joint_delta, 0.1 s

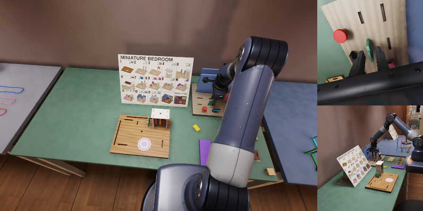R joints 13 59 73 0 49 77, 576 -114 74, 0 0 -100, 100 0 0, 25. Torso joints 573. Base. Head 5 55. Camera 13 160 787, 57 5 -82, 10 -100 0

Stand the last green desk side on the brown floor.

R500515498500487500492 B500500500
